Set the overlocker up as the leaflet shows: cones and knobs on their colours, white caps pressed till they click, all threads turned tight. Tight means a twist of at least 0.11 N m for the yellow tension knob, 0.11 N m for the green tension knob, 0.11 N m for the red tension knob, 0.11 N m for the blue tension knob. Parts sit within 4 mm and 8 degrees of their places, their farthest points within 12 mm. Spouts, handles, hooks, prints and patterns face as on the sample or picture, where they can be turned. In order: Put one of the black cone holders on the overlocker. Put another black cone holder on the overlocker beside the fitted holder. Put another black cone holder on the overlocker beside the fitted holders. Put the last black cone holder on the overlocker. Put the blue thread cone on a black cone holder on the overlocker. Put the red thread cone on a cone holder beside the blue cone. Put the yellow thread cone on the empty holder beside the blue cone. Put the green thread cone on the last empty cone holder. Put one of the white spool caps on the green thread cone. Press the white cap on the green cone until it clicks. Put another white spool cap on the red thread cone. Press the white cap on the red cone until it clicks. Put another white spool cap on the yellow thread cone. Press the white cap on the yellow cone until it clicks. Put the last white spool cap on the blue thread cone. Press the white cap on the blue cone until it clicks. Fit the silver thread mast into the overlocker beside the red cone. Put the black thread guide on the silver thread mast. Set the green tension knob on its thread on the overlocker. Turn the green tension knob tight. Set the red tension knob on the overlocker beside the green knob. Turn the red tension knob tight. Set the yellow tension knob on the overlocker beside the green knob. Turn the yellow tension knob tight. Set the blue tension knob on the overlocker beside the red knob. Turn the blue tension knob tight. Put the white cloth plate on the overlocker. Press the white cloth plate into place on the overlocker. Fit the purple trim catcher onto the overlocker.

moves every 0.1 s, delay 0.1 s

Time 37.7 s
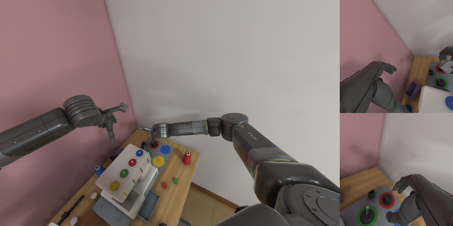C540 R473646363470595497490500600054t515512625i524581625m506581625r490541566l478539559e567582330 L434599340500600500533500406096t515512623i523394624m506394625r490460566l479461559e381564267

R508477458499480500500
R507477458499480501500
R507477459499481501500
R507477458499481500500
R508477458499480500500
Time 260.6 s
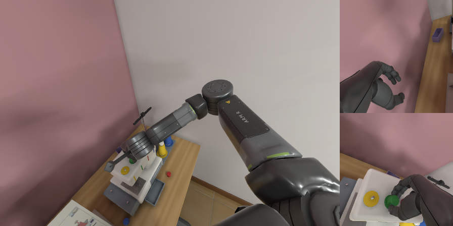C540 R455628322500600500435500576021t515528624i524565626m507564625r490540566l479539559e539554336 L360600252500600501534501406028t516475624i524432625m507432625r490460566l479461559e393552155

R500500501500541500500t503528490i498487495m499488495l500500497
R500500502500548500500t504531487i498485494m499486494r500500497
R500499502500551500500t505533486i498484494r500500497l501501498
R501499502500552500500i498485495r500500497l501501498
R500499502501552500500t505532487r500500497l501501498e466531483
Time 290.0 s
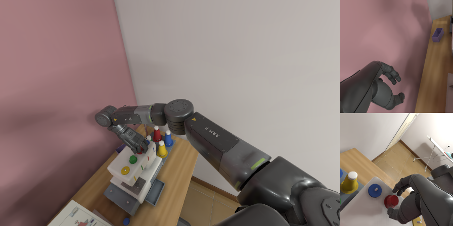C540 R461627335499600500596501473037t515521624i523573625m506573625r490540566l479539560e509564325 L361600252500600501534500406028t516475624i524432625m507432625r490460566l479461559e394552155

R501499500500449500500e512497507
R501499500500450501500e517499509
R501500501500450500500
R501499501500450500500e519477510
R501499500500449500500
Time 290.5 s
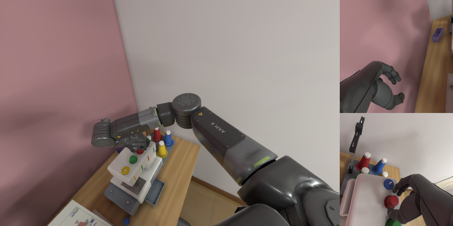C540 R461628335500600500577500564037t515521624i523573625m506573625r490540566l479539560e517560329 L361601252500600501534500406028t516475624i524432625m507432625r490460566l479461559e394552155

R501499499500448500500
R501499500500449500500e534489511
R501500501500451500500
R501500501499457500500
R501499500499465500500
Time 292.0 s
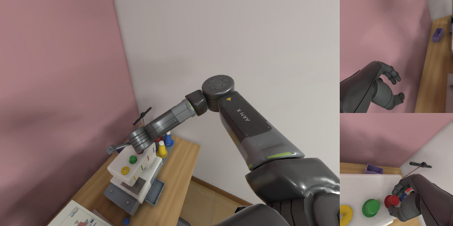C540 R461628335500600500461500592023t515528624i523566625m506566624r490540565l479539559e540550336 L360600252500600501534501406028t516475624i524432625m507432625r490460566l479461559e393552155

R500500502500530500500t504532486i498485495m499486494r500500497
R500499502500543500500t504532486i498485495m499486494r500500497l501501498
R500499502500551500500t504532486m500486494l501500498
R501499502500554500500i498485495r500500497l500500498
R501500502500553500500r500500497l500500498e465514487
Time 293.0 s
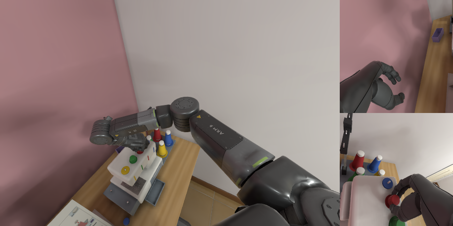C540 R461628335500600500593500536019t514530623i523564624m506564624r490541558l479541553e513565327 L361600252500600501534501406028t516475624i524432625m507432625r490460566l479461559e394552155

R502499501500554500500t506531487
R502499500500554500500e496507497
R502499500500553500500t506530487i498486495r500501499
R502499500500554500500
R502499500500554501500
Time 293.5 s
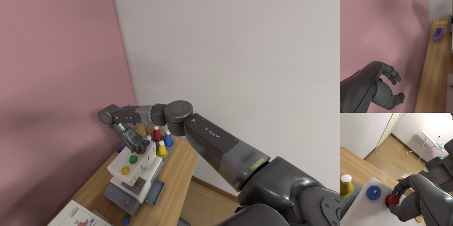C540 R461628335500600500581500441019t515530624i523565624m506564624r490542557l478541551e510566325 L361600252500600501534500406028t516475624i524432625m507432625r490460566l479461559e394552155

R502500500500553501500
R502500500500553500500
R502499500500553500500
R502499500500553501500
R501500500500554501500
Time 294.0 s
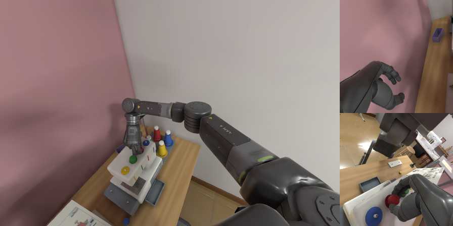C540 R461628335501600500494500400019t515530624i523565624m506564624r490542556l478542551e529571332 L361600252500600501534500406028t516475624i524432625m507432625r490460566l479461559e394552155

R501499500500554501500
R501499500500553501500
R501499499500551501500
R501499499500545501500
R500499500500537501500
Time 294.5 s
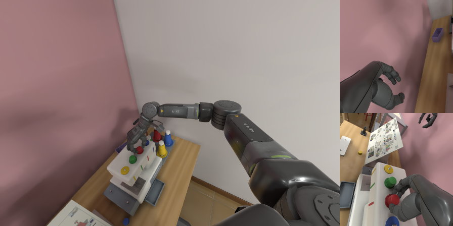C540 R461628335501600500410501457019t516531623i523565624m506564624r490542556l478542551e558570335 L360600252500600501534500406028t516475624i524432625m507432625r490460566l479461559e393552155

R500499500500523501500
hold
hold
hold
R500497500500498500500t502518494i499492497m500492497
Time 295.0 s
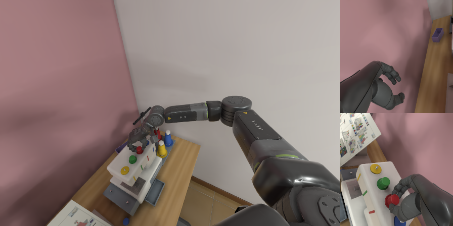C540 R461628335500600500401500484019t516530624i523565624m506564624r490542556l478542551e561567335 L360600252500600501534500406028t516475624i524432625m507432625r490460566l479461559e393552155

R500495500500494500500t500502500i500499500m500499500
R500495500500483500500t500499500i500501500m500501500
R500496500500471500500t500499500i500501500m500502500
R501498500500460500500t499499500i500502500m500502500
R501500500499453500500t499498499i500503500m500503500
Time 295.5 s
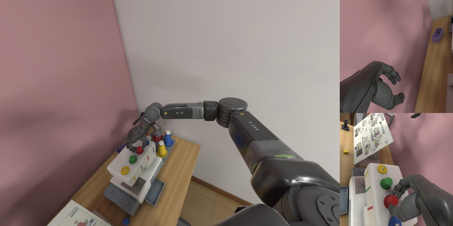C540 R461627335500600501411500453023t517527624i523566625m506566624r490542556l478542551e558569336 L360600252500600501534501406028t516475624i524432625m507432625r490460566l479461559e393552155

R501500500499450500500t499493499i500506500m500506500r500498502l500499501
R500500500500448500500t499493500r500498506l500498505
R501500500501448500500t499495501i500503501m500504501l500499504
R501499500501449499500l501498504
R502499501501449499500r500500502l501499504
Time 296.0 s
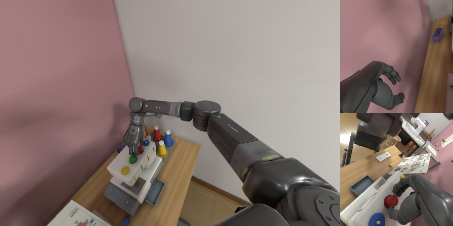C540 R461627334499600500495500400037t515520624i523573625m506572625r490540562l478540555e529571332 L360600252500600500534500406028t516475624i524432625m507432625r490460566l479461559e394552155

R502500501500449499500r500500502l501499504
R502499501501449499500r500500502l500501503
R502499501501449500500r500500502l500500501
R502500501501448500500r500500502l500500501
R502500501501449500500r500500502
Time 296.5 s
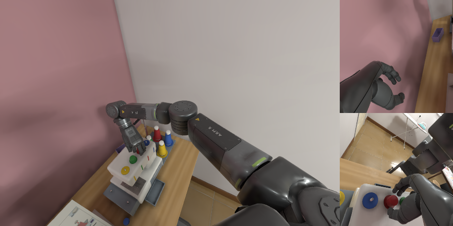C540 R461627335499600499572500431037t515520624i523573626m506572625r490540565l478539559e513567326 L361600252500600501534500406028t516475624i524432625m507432625r490460566l479461559e394552155

R501499500501449500500
R501499501501449500500
R502500501501449499500e503492503
R502499500500450499500e510499506
R501499500500450500500e516502508
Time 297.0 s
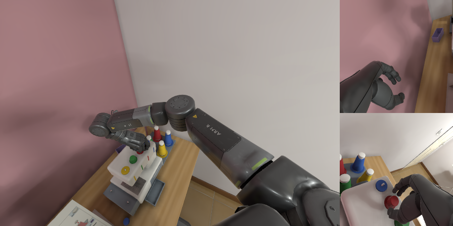C540 R461627335500600500598500520037t515520624i523573626m506572625r490540566l478539560e510562326 L361600252500600501534500406028t516475624i524432625m507432625r490460566l479461559e394552155

R501500501500450501500e522501511
R501500500500450500500
R501499500500449500500e525487511
R500498500500450500500
R501500500500451500500
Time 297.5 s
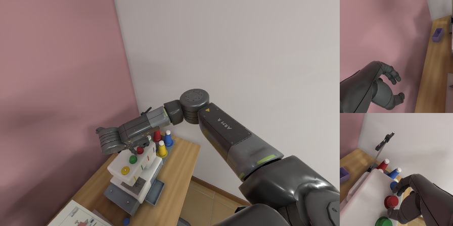C540 R461627335500600500532500595037t515520624i523573626m506572625r490540566l478539560e526557333 L361601252500600501534500406028t516475624i524432625m507432625r490460566l479461559e394552155

R501500500500457500500
R502499500500466500500
R501499500500480500500
hold
R500500501499499500500
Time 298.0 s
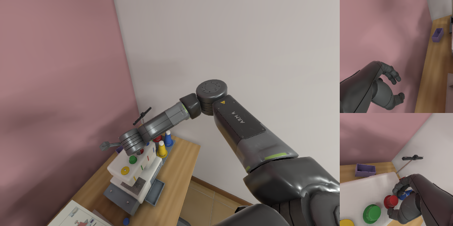C540 R461627334500600501481499598037t515520624i523573626m506572625r490540566l478539560e536553335 L360600252500600501534500406028t516475624i524432625m507432625r490460566l479461559e393552155

hold
hold
R502501500t500503500i500497500m500497500
R502503500t500509500i500491500m500492500
R501503501500502500500t500504500i500498500m500498500
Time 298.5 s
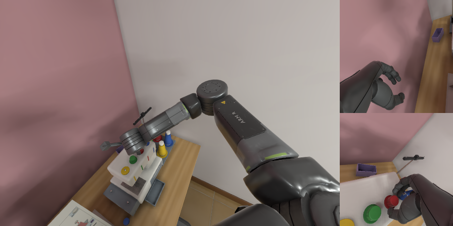C540 R461628335500600500480500598034t515522624i523571626m506571625r490540566l478539560e537553336 L361601252500600501534500406028t516475624i524432625m507432625r490460566l479461559e393552155

R500501501500506500500t501515497i500493498m500493498r500500498l500501498
R500500500500517500500t500503500i500496500m500496500r499500500l501500500
R501499501500529500500t500499500r500500501
R501499501500539500500t501505499i500499500m500499500r500500501
R501500501500547500500t503521493i499493497m500493496r500500498l500501498
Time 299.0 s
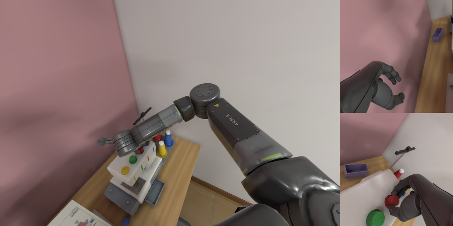C540 R461628335500600500512500599023t514526625i524564626m506564626r490540566l479539559e531555335 L360601252500600501534501406028t516475624i524432625m507432625r490460566l479461559e393552155

R501500500500550500500t505533487i498488495m500488494r500500497l500500497
R501499501500551500500t505533486i498486495m499486494r500500497
R501499501500550500500t505534485i498484494m499484493r500500497l501500497
R502499501500551500500r500500497e476510487
R502499501500550499500t505533486r500500497l501501498e479500489
